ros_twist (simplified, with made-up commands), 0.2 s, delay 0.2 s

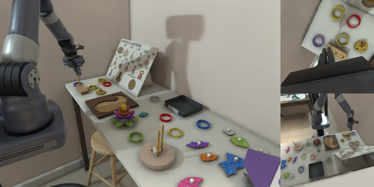R 339 433 904, 22 25 -94, 74 -67 0, 5. Base. Camera 127 -690 1286, 45 78 -44, 86 -50 0

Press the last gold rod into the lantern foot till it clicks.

twist: {linear: {x: 0.000, y: -0.001, z: 0.062}, angular: {x: 0.00, y: 0.00, z: 0.00}}
gripper: {position: 0.000}
cmd_vel: {linear: {x: 0.000, y: 0.000}, angular: {z: 0.00}}
